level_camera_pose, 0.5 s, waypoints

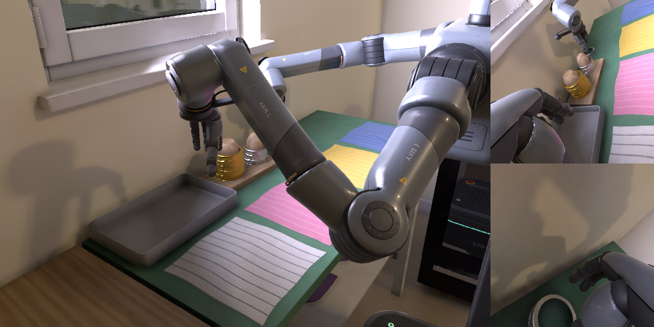R 78 505 1313, -4 100 4, 26 -3 97, 88, tips 17 -6 123, 28 99 125, 6 99 125, -13 40 67. L -76 339 747, 0 100 1, 5 1 -100, 96, tips 17 13 122, 29 -106 123, 6 -107 125, -18 -107 121. Base. Camera 1344, -1 43 90, 100 3 0
R519626578496600504526497597088t500500500i500500500m500500500r500500500 L481585437500600501505501400096t500500500i500500500m500500500r500500500 B500500500

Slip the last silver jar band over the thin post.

R519636579496600504526497597088t500501500
